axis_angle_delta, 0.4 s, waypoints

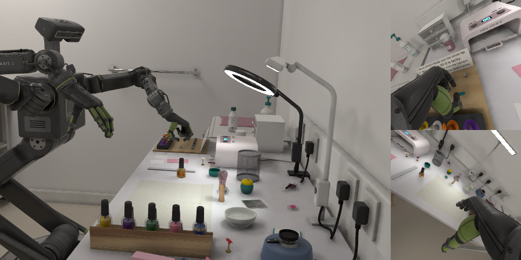R 342 -478 203, 0 0 -100, 100 0 0, 96, tips 15 -12 123, 21 106 124, 4 106 125, -13 107 122, -28 104 102. L 532 139 32, 7 -13 -99, -95 -30 -2, 6, tips 17 -32 106, 18 -63 107, 6 -44 74, -10 -41 66, -22 -39 60. Base. Camera 741 -1560 455, -9 97 -21, 100 9 3

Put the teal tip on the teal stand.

right position: 0.0 0.0 0.0; rotation: -0.87 -0.44 0.21 0.1
left position: 0.0 0.0 -3.0; rotation: -0.01 -0.01 -1.00 11.1; gripper: 0.6; thumb: 0.0 0.0 0.0; index: -0.1 -0.1 0.0; middle: 0.0 0.0 0.0; ring: 0.0 0.0 0.0; little: 0.0 0.0 0.0
base: 0.0 0.0 0.0
